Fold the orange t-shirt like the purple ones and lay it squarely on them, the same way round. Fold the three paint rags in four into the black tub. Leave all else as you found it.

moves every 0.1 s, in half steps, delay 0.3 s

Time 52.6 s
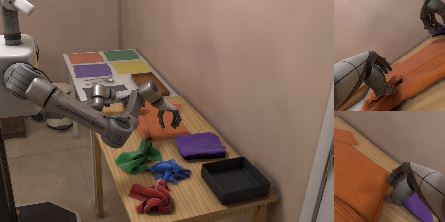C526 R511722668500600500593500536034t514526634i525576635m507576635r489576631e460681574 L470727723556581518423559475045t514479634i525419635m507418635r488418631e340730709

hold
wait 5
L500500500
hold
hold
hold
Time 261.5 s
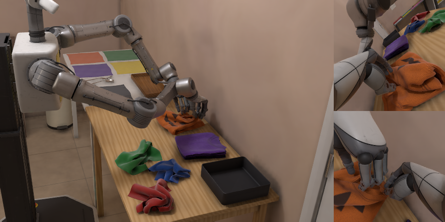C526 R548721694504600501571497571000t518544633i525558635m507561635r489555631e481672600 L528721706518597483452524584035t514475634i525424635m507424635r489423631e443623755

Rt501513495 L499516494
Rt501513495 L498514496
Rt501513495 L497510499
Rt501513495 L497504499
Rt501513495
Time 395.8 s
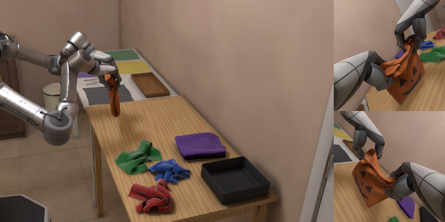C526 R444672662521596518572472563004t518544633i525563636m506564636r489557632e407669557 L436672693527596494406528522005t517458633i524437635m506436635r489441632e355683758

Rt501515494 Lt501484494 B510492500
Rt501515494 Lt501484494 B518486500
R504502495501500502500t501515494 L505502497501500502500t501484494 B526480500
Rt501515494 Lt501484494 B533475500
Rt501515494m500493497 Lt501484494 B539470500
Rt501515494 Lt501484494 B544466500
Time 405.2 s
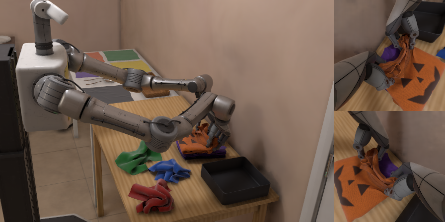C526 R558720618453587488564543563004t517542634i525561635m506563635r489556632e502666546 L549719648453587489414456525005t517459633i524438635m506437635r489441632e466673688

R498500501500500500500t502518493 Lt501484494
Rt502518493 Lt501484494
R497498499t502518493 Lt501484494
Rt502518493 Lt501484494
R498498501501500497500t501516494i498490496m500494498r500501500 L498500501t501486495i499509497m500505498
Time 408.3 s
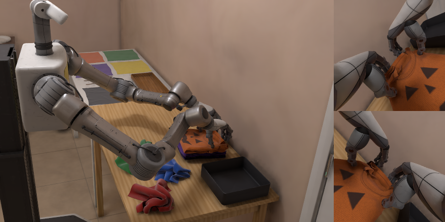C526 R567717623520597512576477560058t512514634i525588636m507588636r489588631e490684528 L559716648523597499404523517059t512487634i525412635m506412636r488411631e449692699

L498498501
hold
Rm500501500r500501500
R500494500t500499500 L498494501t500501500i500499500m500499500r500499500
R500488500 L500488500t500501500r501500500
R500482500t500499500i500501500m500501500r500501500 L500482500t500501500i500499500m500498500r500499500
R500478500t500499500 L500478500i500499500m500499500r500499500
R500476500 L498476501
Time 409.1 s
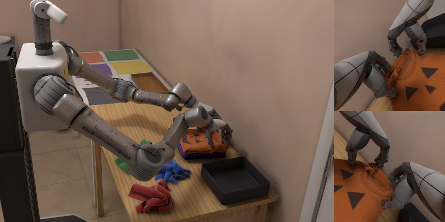C526 R567716623520597512576476560060t512513634i525589636m507589636r489589631e490684528 L559716649523597499404523517060t512487634i525411635m506411635r488410631e449692699

R500476500 L499474503
R502474499 L499474503
R502470499t500501500e512478500 L499472503t500499500i500501500m500501500r500501500
R501470497i500499500r500499500 L500468504
R500470496m500499500 L499468507
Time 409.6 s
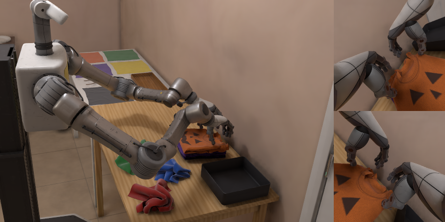C526 R568711623520597512576476560062t512512634i525590636m507590636r488590631e492681527 L560711649524597499404523517062t512488634i525410635m506410635r489409631e451690700

R501472493 L499472507
R501472493 L498474508i500501500m500501500
R498474492t500503500i500498500m500499500r500499500 L494478510t500497500i500502500r500501500
R493478490t500500499i500500499 L490480510t500500499i500501500
R484478484499498503500t500501500i500499500r500499500 L483480514500502500500t500499500i500501500m500501500r500502500
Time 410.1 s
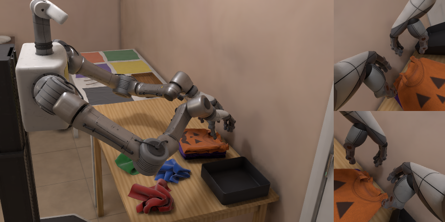C526 R569704622520597512576476560060t512512634i525589636m507589636r488590631e494677526 L560703650524597499404523517060t512487634i525411635m506411635r489410631e453686702

R479478477499496503500m500499500 L475480521501504502500r500501500
R473478471497494504500t500503500i500498500r500498500 L468480524500506504500t500498500i500501500r500502500
R468478467497494504500t500501500i500499500r500499500 L462482527500506504500t500492500i500504500m500502500r500502500
R462478464497494504500t500501500m500499500r500498500 L458484532501506506500t500498500i500502500e480486543
R458480461497492506500t500507500i500496500m500497500r500497500 L455484534499508507500t500496500i500503500m500502500r500502500
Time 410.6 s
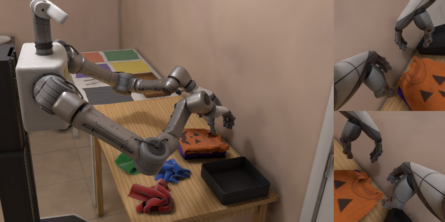C526 R567698618519597512575477562058t513514634i525588635m507588636r489589631e494673521 L557698654523597499404523519057t513486634i525413635m506412636r489412631e451685706

R457480459497492506500t500502500i500498500r500498500 L452482533499508507500t500502500i500501500m500502500
R456482458497492506500t500504500i500497500r500498500 L450484534501508506500t500501500m500501500
R456482458497492506500t500499500i500499500r500499500 L450486534501508506500t500499500i500501500r500502500
R456482458497492506500t500502500i500498500m500498500r500498500 L450486534499508507500t500494500i500503500m500502500r500502500
R457484462497492506500t500499500i500499500m500499500r500499500e485472456 L452486533499508507500t500499500i500502500r500502500
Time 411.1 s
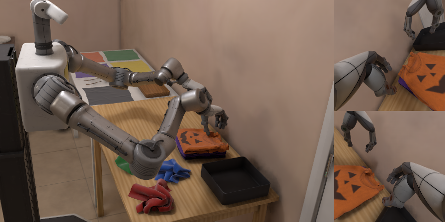C526 R557693608515598511572482567050t513519634i525584635m507585636r489585632e491669509 L545694662518598497405518525050t513481634i525416635m506415636r489415631e445682717

R459486463497492506500t500502500i500498500m500499500r500498500 L455490531499508507500t500495499i500503499m500503499r500502500
R464488467497494504500t500508499i500496499m500497499 L461492528501506506500t500501500i501500500m500502500
R468490470497496504500t500501500i500499500m500498500 L465490524500506504500m500501500
R473492476497496504500 L469492519i500499500
R479494482497496504500 L476496515499504503500
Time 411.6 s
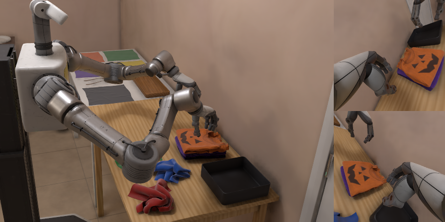C526 R545689597510599509568487572047t513519634i525582635m507583636r489583632e486662496 L532691671513599497406513532044t514479634i525419635m506417635r489417631e436679728

R488496491 L487498509
L495498503
R497498499 L497498499501500502500
hold
hold
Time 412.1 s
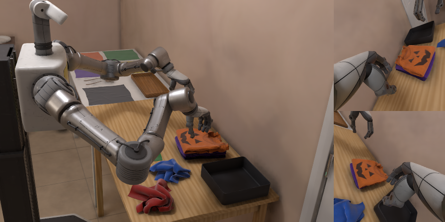C526 R539687591507599508565489575044t514521634i525581635m507581636r489582632e483659490 L526690676511599496407511536045t514480634i525419635m506418635r489418632e431678733

hold
hold
R497496499
hold
hold
R500502509499500503500 L502500492499498503500
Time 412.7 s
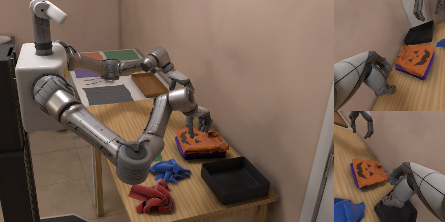C526 R539687591507599508565490575045t514521634i525581635m507581636r489582632e483659490 L525690675510599497407510536045t514480634i525419635m506418635r489418632e431677733

R505508518496502505500t500499500 L508504482501498506500
R511514524492504507500 L513510474503496510500
R513516527490504507500i500501500m500501500 L518514470504496511500t500501500i500499501r500499500
R513516532491504509500 L519514464505496513500
R512518534490504510500t500499500i500501500r500501500 L520516462505494513500t500501500i500499500m500499500
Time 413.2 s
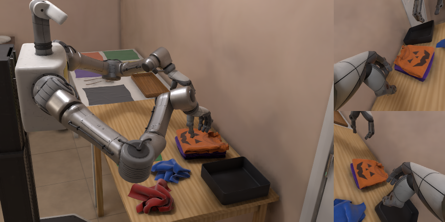C526 R540688594504600505566493574045t514520634i525581635m507581636r489582632e484659492 L527690673507600497406507535045t514480634i525419635m506418635r489418632e434677732

R513520536490506510500 L522516461505494513500t500501500
R514522538490506510500i500501500m500501500 L524518460505494513500r500499500
R516522537489506508500 L523520458505496513500t500501500
R515522535489504508500t500499500r500501500 L522520461505496513500m500499500
R512524534489504508500 L521522463505494513500
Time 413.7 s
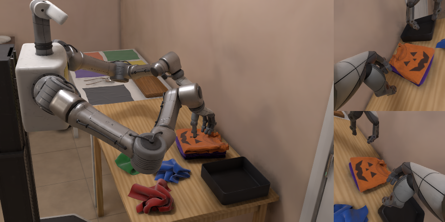C526 R544694602494600496570507571047t513519634i525582635m507582636r489583632e493660505 L533695663493600501405493530047t513481634i525417635m506418635r489417631e445675722

R511524533490504507500 L519520464504494511500
R511524528492504507500 L516522471503496510500
R510524522494504506500i500501500 L514520476503498505500t500501500i500499500
R507522517 L510520481502498504500
R503520514498502501500 L507518487501498502500
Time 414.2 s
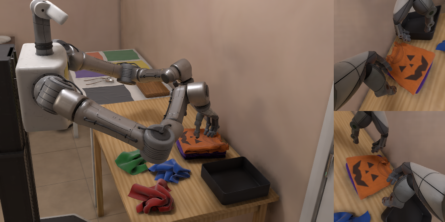C526 R548701611485598486571520567048t513518634i525583635m507583636r489584632e499660520 L539702653480598505405479525048t513481634i525417635m506417635r489416631e456673710

R500522509 L503518494
R498522505 L501520497500500500500
R499524503 L501522497
R501524502 L501522497
R499524503 L501522497
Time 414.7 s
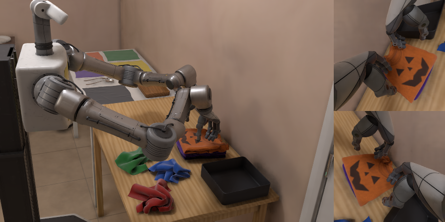C526 R549708615482597484572524565049t513518634i525584635m507583636r489584632e500662527 L541708649477597506406476523049t513482634i525416635m506417635r489416631e460674704

R499522503 L500522500
R499520503 L498520501
R499516503 L498518501
R498512501 L499512498
R498508501 L499508498
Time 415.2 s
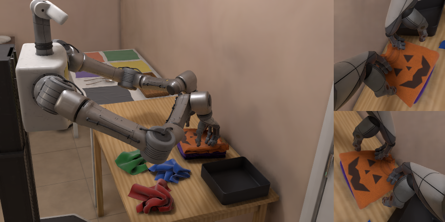C526 R550715615482597484572524565049t513518634i525584635m507583636r489584632e499666528 L542714649476597506406476523049t513482634i525416635m506417635r489416631e459676702

R499504503 L501504502
R502502504 L502500504
R505500504 L503498505
R504498507m500501500 L504498507
R505498509 L507498508
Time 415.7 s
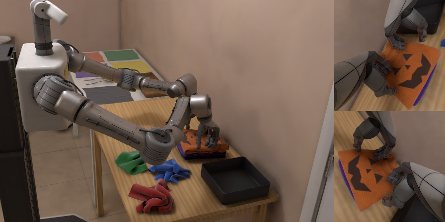C526 R550718616482597484572524565049t513518634i525584635m507583636r489584632e499668529 L543717649476597506406476523049t513482634i525416635m506417635r489416631e458678702

R507500508 L507498508
R507500508 L507500508
R507498508 L507500508
R506498506 L504498507
R506500506 L504498507
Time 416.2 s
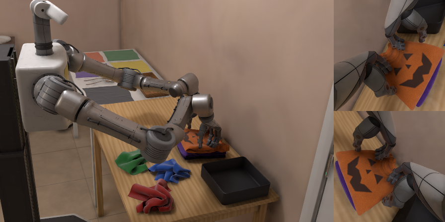C526 R552718618482597484572524565049t513518634i525583635m507583635r489584632e499668532 L545717651476597506406476523049t513482634i525416635m506417635r489416631e459677701

R505500509 L507500508
R505498509 L506500506
R505498504m499501499 L503498505
R502498504 L503498505
R502498504 Lm500499500
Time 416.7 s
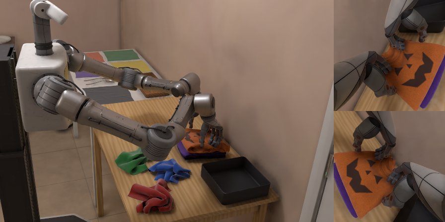C526 R554718620482597484572524565049t513518634i525583635m507583635r489584632e500667535 L547718653476597506406476523049t513482634i525416635m506417635r489416631e460676701

L499496503
R498492501m501500501 L498492501
R496486500 L497486499
R495476498 L495478498
R495470498e507480501 L493470499
